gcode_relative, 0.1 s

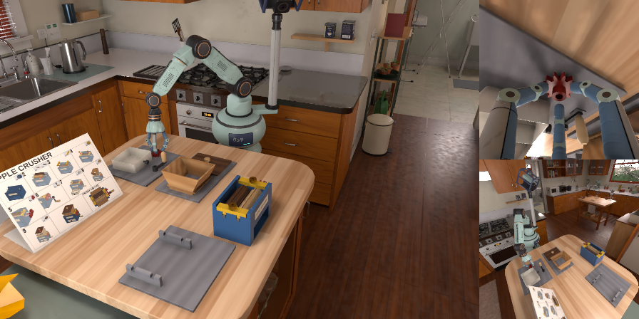R 343 -454 953, 24 -2 -97, 53 84 12, 40, tips 0 -28 147, 24 14 147, -24 14 146. Base. Camera 2033 -170 1845, -86 7 -50, 9 100 -1

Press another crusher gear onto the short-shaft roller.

G91 G1 X0.0 Y0.0 Z0.0 A0.0 B0.0 C0.0 S34.2
M100 (thumb) 0.0 4.9 0.0
M100 (index) -4.2 -2.2 0.0
M100 (middle) 4.0 -3.1 0.0
